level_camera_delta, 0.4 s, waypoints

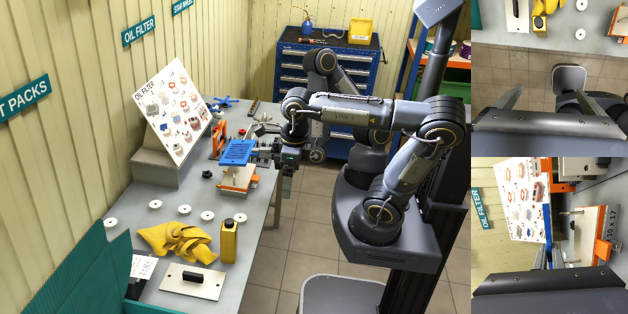R 84 771 1241, -95 15 26, 14 99 -2, 10. L 153 628 871, 0 100 0, 24 0 97, 110. Base. Camera 918, 1 54 84, 100 -2 0

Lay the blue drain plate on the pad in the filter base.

R505524489502497513490 L500500500 B500500500
